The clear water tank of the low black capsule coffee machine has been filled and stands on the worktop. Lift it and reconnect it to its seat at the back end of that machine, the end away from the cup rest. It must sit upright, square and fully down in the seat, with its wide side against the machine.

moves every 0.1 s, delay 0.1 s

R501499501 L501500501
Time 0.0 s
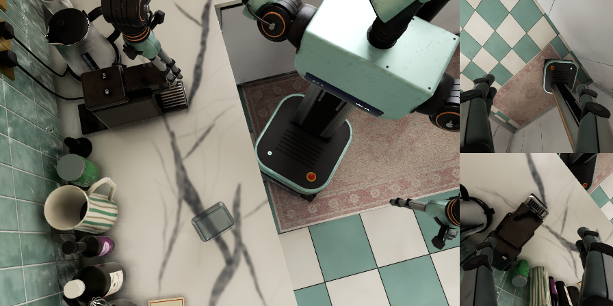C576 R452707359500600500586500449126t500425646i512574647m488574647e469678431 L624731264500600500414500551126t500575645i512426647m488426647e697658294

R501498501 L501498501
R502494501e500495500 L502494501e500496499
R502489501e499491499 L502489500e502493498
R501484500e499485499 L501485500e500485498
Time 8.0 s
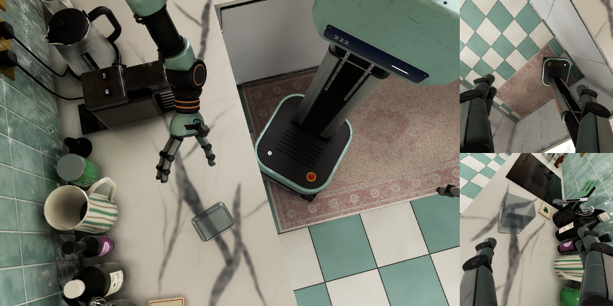C576 R475717294498558418423447464126t500425646i512574647m488574647e462612375 L624676264500600500414500551126t500575645i512426647m488426647e697603294

R500491506499498494500
R500491506499498494500
R500490507499497494500
R500490508499497495500
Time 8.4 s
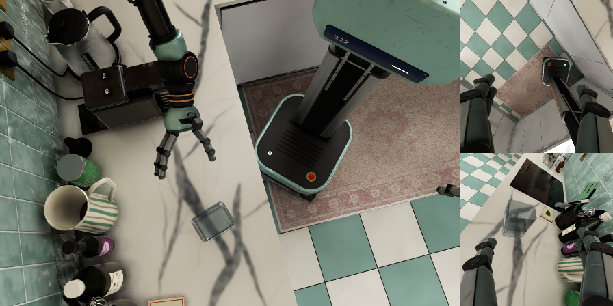C576 R475713297506557418420453462126t500425646i512574647m488574647e459616391 L624676264500600500414500551126t500575645i512426647m488426647e697603294

R500491508498497495500
R501492508498496496500
R502493509499496496500
R503494509499497496500
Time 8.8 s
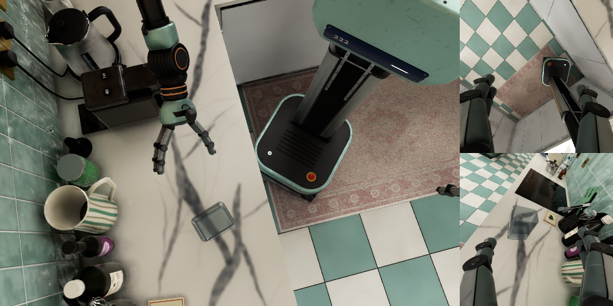C576 R475710300514554417419458459126t500425646i512574647m488574647e458626408 L624676264500600500414500551126t500575645i512426647m488426647e697603294

R503496508499497497500
R503497507500497498500
R503498506500498498500e507536525
R503500504500498499500e509540524
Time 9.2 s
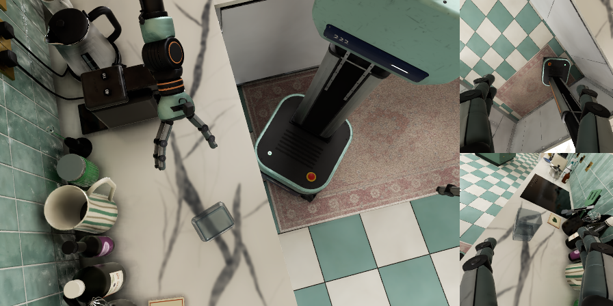C576 R476709302519553418419461456126t500425646i512574647m488574647e461641421 L624676264500600500414500551126t500575645i512426647m488426647e697602294

R503501503e510541519
R503502502500499499500e511542515
R503502501501499499500
R503503500
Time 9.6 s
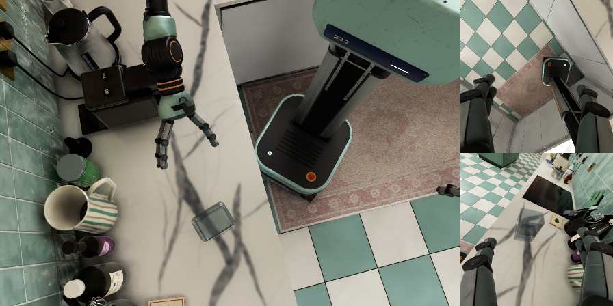C576 R476711303522553418420462454126t500425646i512574647m488574647e465659427 L624676264500600500414500551126t500575645i512426647m488426647e697602294

R502503499501500500500
R502504498
R503504497501501500500
R503503496502501500500
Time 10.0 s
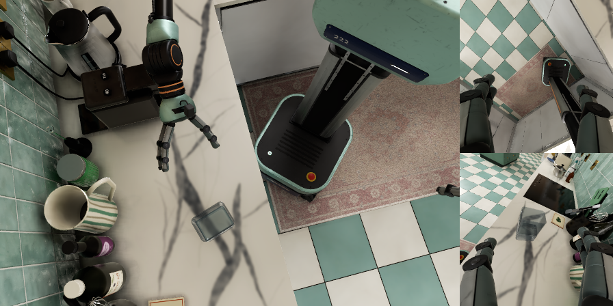C576 R477713301521555419420463454126t500425646i512574647m488574647e470673428 L624676264500600500414500551126t500575645i512426647m488426647e696602294

R503502496
R503502497501501500500
R502502497501501500500
R502501497501501500500
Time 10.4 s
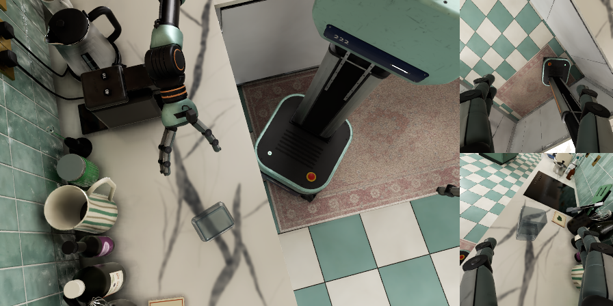C576 R478714299520556420419464454126t500425646i512574647m488574647e475684425 L624676264500600500414500551126t500575645i512426647m488426647e696602294

R502501498
hold
R501500500
hold
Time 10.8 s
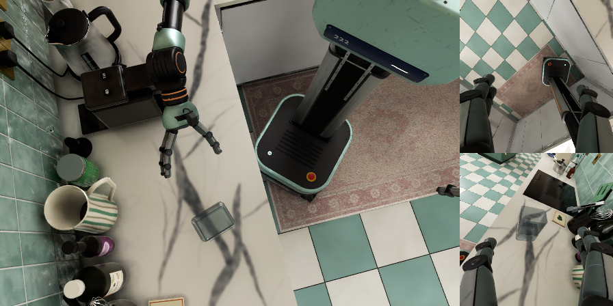C576 R478715299520557420419464454126t500425646i512574647m488574647e476687424 L624676264500600500414500551126t500575645i512426647m488426647e696602294

R501499501
hold
hold
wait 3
R502498502
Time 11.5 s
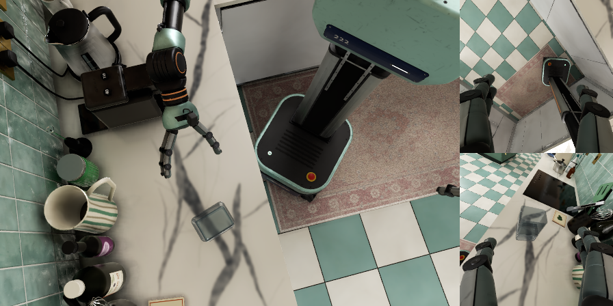C576 R478714299520557420419464454126t500425646i512574647m488574647e476687424 L624676264500600500414500551126t500575645i512426647m488426647e696602294

hold
hold
hold
R502501498502500500500
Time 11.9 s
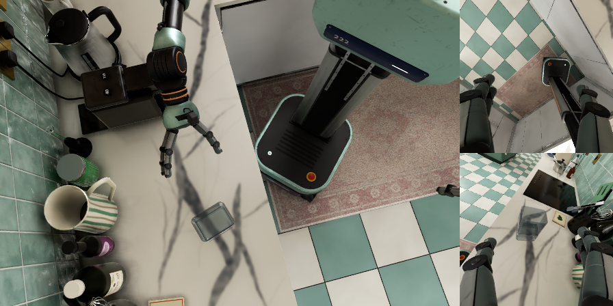C576 R478714299520557420419464454126t500425646i512574647m488574647e476686424 L624676264500600500414500551126t500575645i512426647m488426647e696602294

R503503494503501499500
R504505488505501498500
R505507483507501498500
R507508477510501498500
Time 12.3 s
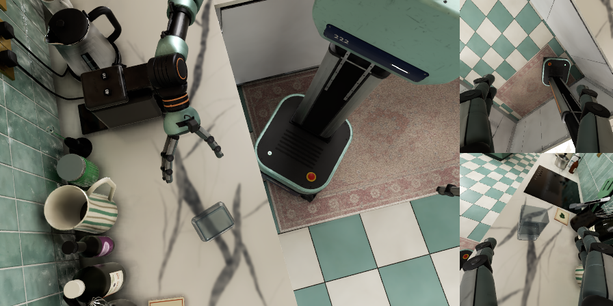C576 R479717294521562424417470453126t500425646i512574647m488574647e484702413 L624676264500600500414500551126t500575645i512426647m488426647e696602294

R508510473512501498500
R511511468515501498500
R512512464517501498500
R514511462518501498500
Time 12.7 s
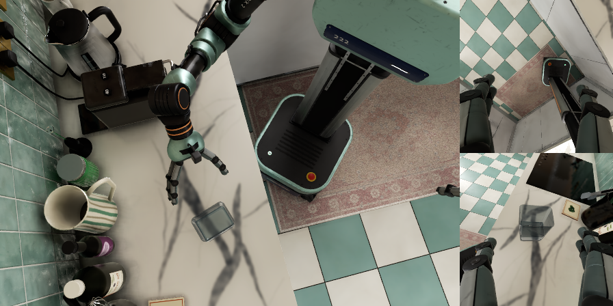C576 R483722281522575438416483449126t500425646i512574647m488574647e500716380 L624676264500600500414500551126t500575645i512426647m488426647e696602294

R514510463519502499500
R514508467518502499500
R512506474514501500500 L501499502
R508504484510501500500
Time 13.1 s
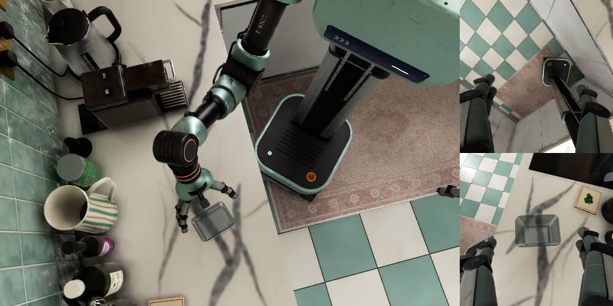C576 R489727266523588458415498448126t500425646i512574647m488574647e511712352 L624676264500600500414500551126t500575645i512426647m488426647e697602294

R504502493505501500500
R501500498502500501500
hold
R500499501500500500500
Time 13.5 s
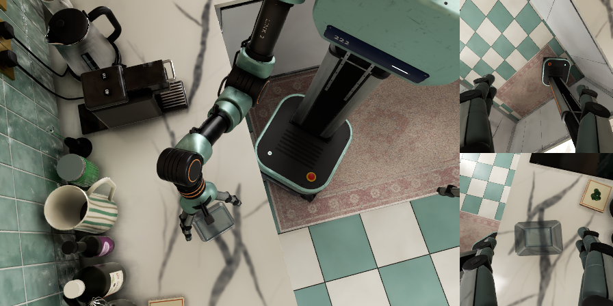C576 R490727264522590463414500448126t500425646i512574647m488574647e513710347 L624676264500600500414500551126t500575645i512426647m488426647e697603294

hold
hold
hold
hold
R499499502
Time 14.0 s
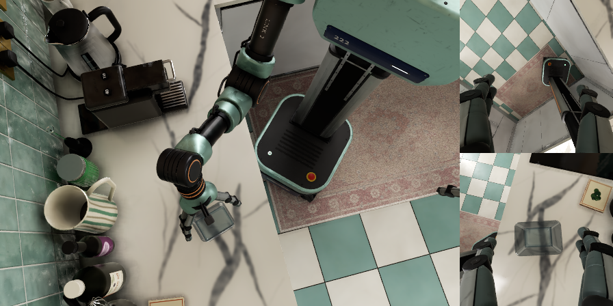C576 R490727264523590463414500448126t500425646i512574647m488574647e513710347 L624676264500600500414500551126t500575645i512426647m488426647e697602294

hold
hold
R499507500t500502500i500498500m500498500
R499516499499499500500t500505500i500495500m500495500
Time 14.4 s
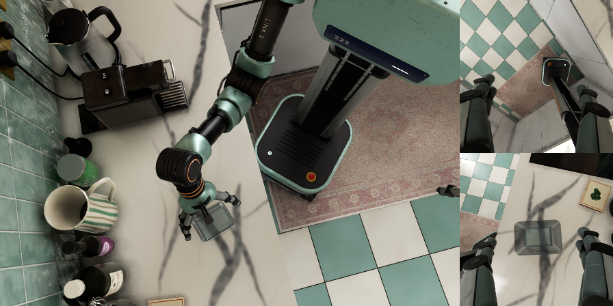C576 R489728264523590463414500448126t500426646i512573647m488573647e513710348 L624676264500600500414500551126t500575645i512426647m488426647e697602294

R500523497
R502524496t500504500i500496500m500496500
R503522497i500499500m500499500
R503517497t500510503i500492502m500492502
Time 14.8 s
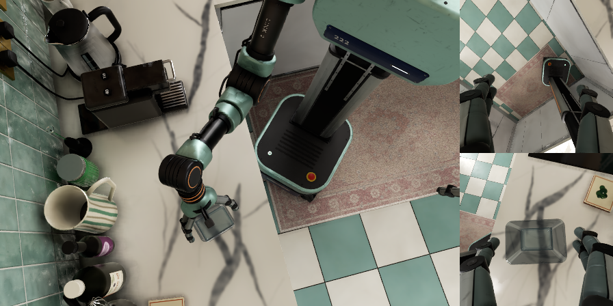C576 R490739262523590463415500448119t500431646i512568647m488568647e514711349 L624676264500600500414500551126t500575645i512426647m488426647e697602294

R502510498t500502501i500498501m500498501
R501506500t500509502i500492502m500492502
Rt500499499i500501499m500501499
Rt500506501i500495501m500495501
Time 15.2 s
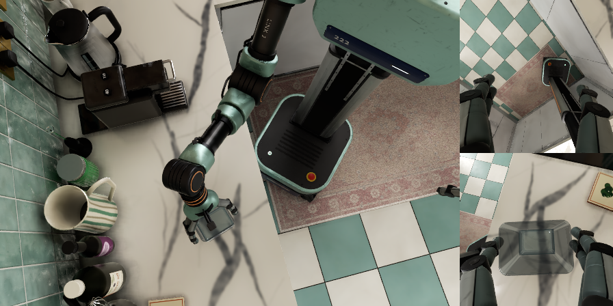C576 R490742261523590462415500448106t500438648i512562649m488562649e515712349 L624676264500600500414500551126t500575645i512426647m488426647e697603294

Rt500494498i500505498m500505498
hold
Rt500500498i500501498m500501498
Rt500512499i500490499m500490499
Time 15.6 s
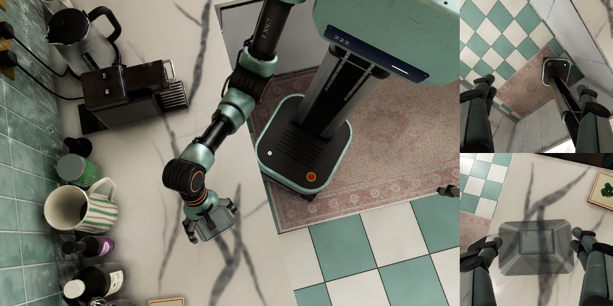C576 R490742261523590462415500448113t500435646i512565647m488565647e515712349 L624676264500600500414500551126t500575645i512426647m488426647e697603294

Rt500513500i500489500m500489500
Rt500509500i500489500m500489500
Rt500502501i500498501m500498501
Rt500513502i500491502m500491502
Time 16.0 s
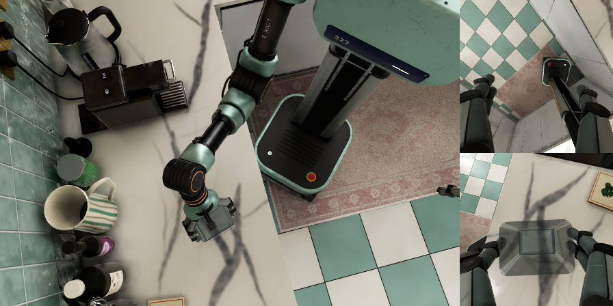C576 R490742261523590462415500448097t500442646i512556647m488556647e515712349 L624676264500600500414500551126t500575645i512426647m488426647e697602294

Rt500525501i500484502m500484502
Rt500526500i500483501m500483501
R499499501500501500500t500528498i500479500m500479500
R496493504500503500500
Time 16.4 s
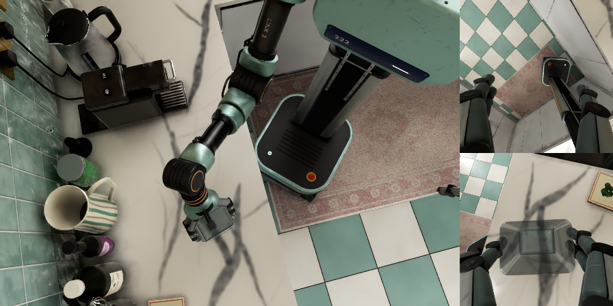C576 R490742261523590462415500448094t500444646i512556647m488556647e515712349 L624676264500600500414500551126t500575645i512426647m488426647e697602294

R491485508500506500500
R486476513500509500500
R482468518500512500500
R478464523500514500500
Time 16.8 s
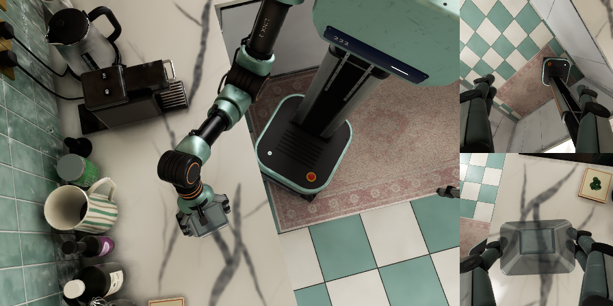C576 R484733266518590460408500460094t500445646i512556647m488556647e512712352 L624676264500600500414500551126t500575645i512426647m488426647e697603294

R474464526500516500500
R472465527500517500500
R471466527500517500500
R469466529500517500500
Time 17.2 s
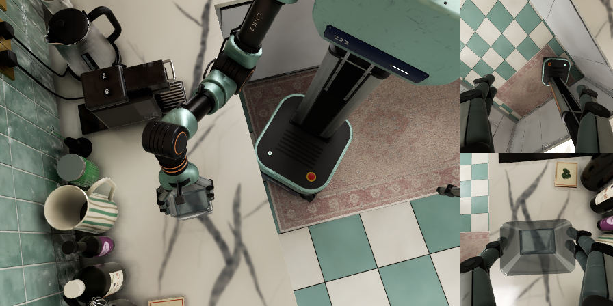C576 R472719277507590457401500484094t500445646i512556647m488556647e500711360 L624676264500600500414500551126t500575645i512426647m488426647e697603294

R470469530500517500500
R470470530500517500500
R470471531500517500500
R469471531500518501500
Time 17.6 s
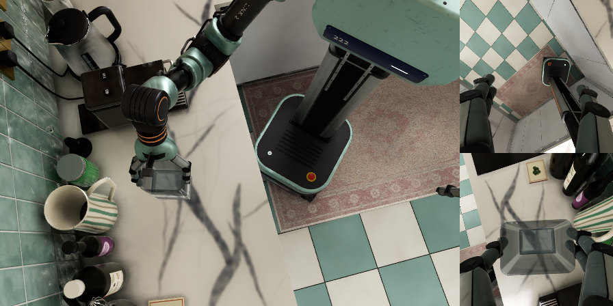C576 R458707289496590456400500510094t500445646i512556647m488556647e485705371 L624676264500600500414500551126t500575645i512426647m488426647e697603294

R468472531500518500500
R469474531500517500500
R468474532500518500500
R468475533500518500500
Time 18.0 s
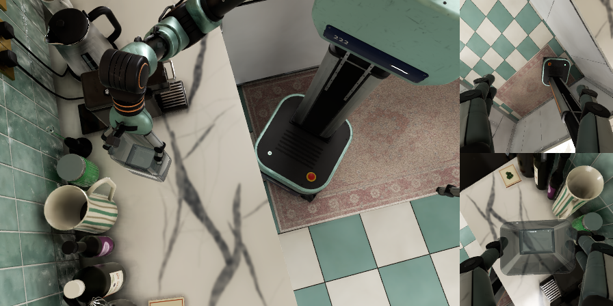C576 R444696302485590459407500536094t500445646i512556647m488556647e471694385 L624676264500600500414500551126t500575645i512426647m488426647e697603294

R468476532500518500500
R469478531500517501500
R469480531500517501500
R467481532501518500500
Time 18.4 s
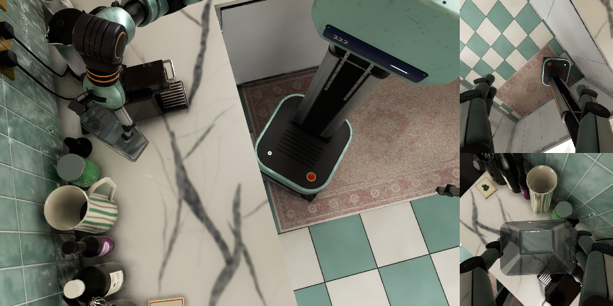C576 R429687316474590464419500559094t500445646i512556647m488556647e463679400 L624676264500600500414500551126t500575645i512426647m488426647e697603294

R467483532500518500500
R467486531500518501500
R466489532500518501500
R464491532500518500500
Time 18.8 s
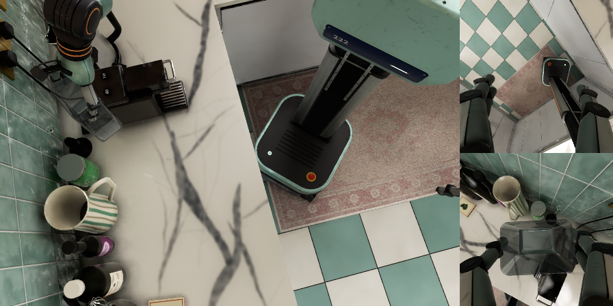C576 R413682329466590472438500579094t500445646i512556647m488556647e460667410 L624676264500600500414500551126t500575645i512426647m488426647e697602294

R464494532500518500500
R463498531500518501500
R463502530501517501500
R467504526501514500500
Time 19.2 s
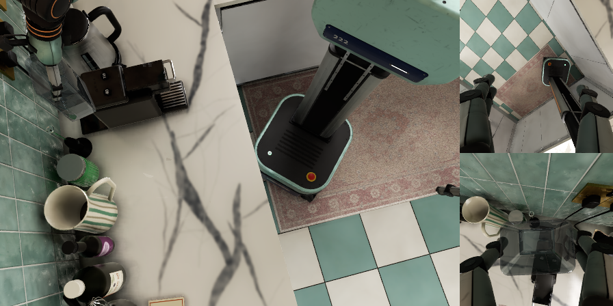C576 R396682343460590483461500592094t500445646i512556647m488556647e460663412 L624676264500600500414500551126t500575645i512426647m488426647e697602294

R473504521500512500500
R481504516500509501500
R487502511500507501500
R494500507
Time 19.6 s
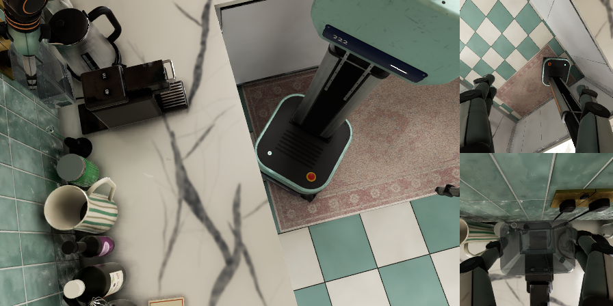C576 R385685350458590489475500597094t500445646i512556647m488556647e460665410 L624676264500600500414500551126t500575645i512426647m488426647e697603294

R499498503
R502497502500501501500
hold
hold
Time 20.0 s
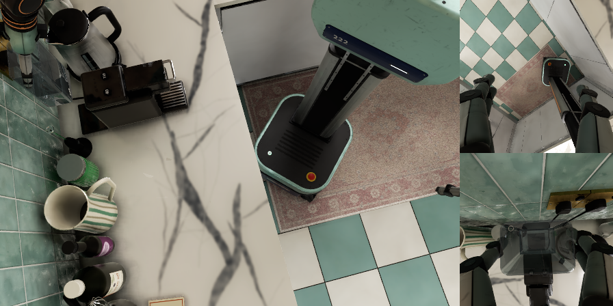C576 R384685350457590489477500597094t500445646i512556647m488556647e460665409 L624676264500600500414500551126t500575645i512426647m488426647e697603294

hold
hold
hold
R505496500
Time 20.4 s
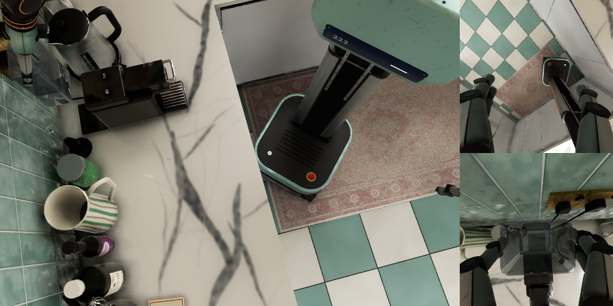C576 R384685350457590489477500597094t500445646i512556647m488556647e460665409 L624676264500600500414500551126t500575645i512426647m488426647e697603294

R506496500
hold
hold
hold
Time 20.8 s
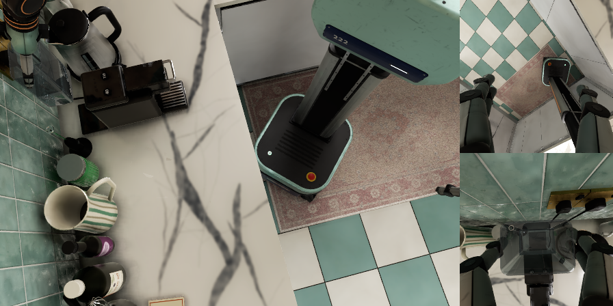C576 R385685350457590489477500597094t500445646i512556647m488556647e460665410 L624676264500600500414500551126t500575645i512426647m488426647e697603294

R505504500501499500500
R507513499
R507527499501499500500
R505538500
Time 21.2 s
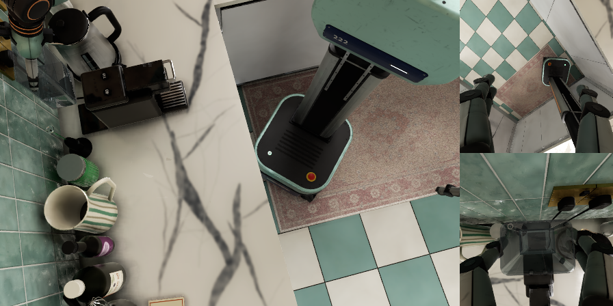C576 R386692350457590490475499597094t500445646i512556647m488556647e461666412 L624676264500600500414500551126t500575645i512426647m488426647e697603294

R504544500
R503546501
R503545501
R503544501500500500500
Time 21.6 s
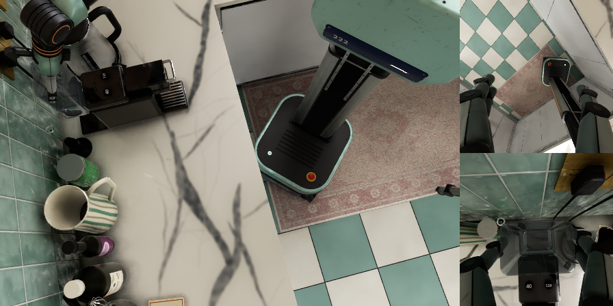C576 R386713350457590490475499597094t500445646i512556647m488556647e463672415 L624676264500600500414500551126t500575645i512426647m488426647e697602294

R504544500
R504543501
R504534501
R504525501
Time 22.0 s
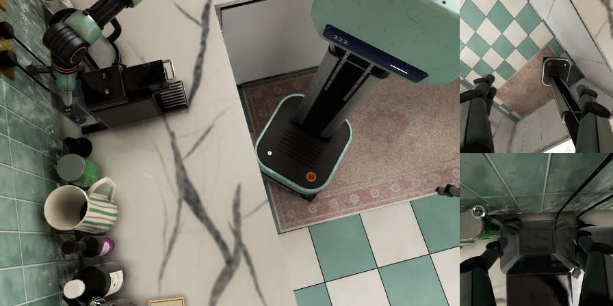C576 R387732349458590490475499597094t500445646i512556647m488556647e467681413 L624676264500600500414500551126t500575645i512426647m488426647e697603294

R504514501
R503505501
R503500501
hold
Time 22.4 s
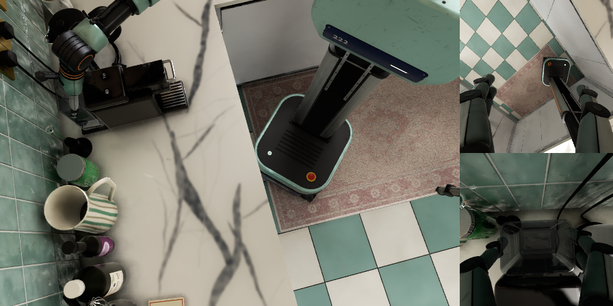C576 R387737350458590490475499597094t500445646i512556647m488556647e468684412 L624676264500600500414500551126t500575645i512426647m488426647e697603294

hold
hold
hold
hold
